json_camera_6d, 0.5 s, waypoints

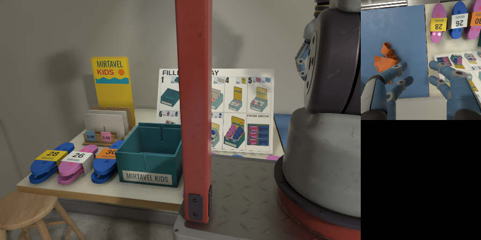R 376 -125 699, 4 91 41, -96 -7 26, 43, tips 18 -35 147, 18 25 147, -18 25 147, -18 -25 147. Base. Camera 475, -4 -91 -41
{"arm": {"position": [0.376, -0.125, 0.699], "rotation": [-0.264, 0.402, -0.877, -0.964, -0.069, 0.258], "gripper": 0.043, "thumb": [0.018, -0.035, 0.147], "index": [0.018, 0.025, 0.147], "middle": [-0.018, 0.025, 0.147], "ring": [-0.018, -0.025, 0.147]}, "base": [0.000, 0.000, 0.000]}

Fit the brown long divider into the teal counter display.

{"arm": {"position": [0.376, -0.125, 0.699], "rotation": [-0.264, 0.402, -0.877, -0.964, -0.068, 0.259], "gripper": 0.013, "thumb": [0.018, -0.017, 0.146], "index": [0.018, 0.014, 0.147], "middle": [-0.018, 0.014, 0.147], "ring": [-0.018, -0.014, 0.147]}, "base": [-0.005, 0.096, -0.075]}
